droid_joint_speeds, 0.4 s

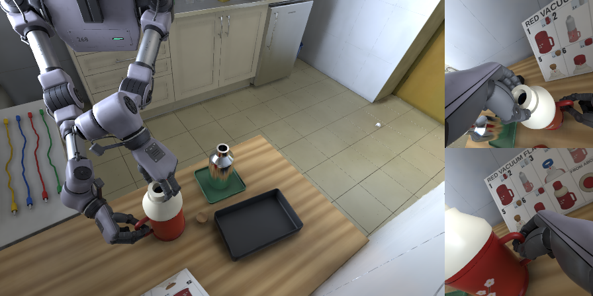R joints 49 -18 35 51 -36 4, 712 115 88, 3 91 -42, 100 -4 0, 0, tips 15 45 123, 21 52 125, 5 47 124, -12 43 56, -28 40 51. L joints 51 -19 66 -43 -94 46, 673 179 233, 0 0 -100, -71 -71 0, 49, tips 16 -14 124, 23 -79 125, 5 -78 125, -12 -42 56, -28 -39 51. Torso joints 381. Base. Camera 1031 241 776, -65 18 -74, 19 98 7

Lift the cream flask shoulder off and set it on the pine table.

[0.00, 0.00, 0.00, 0.00, 0.00, 0.00, 1.00, 0.000, 0.000, 0.000, 0.000, 0.000, 0.000, 0.000, 0.000, 0.000, 0.000, 0.000, 0.000, 0.000, 0.000, 0.000, 0.00, 0.00, 0.01, 0.01, -0.01, 0.01, 0.64, 0.000, 0.000, 0.000, 0.000, 0.000, 0.000, 0.000, 0.000, 0.000, 0.000, 0.000, 0.000, 0.000, 0.000, 0.000, 0.000, 0.000, 0.000, 0.000]
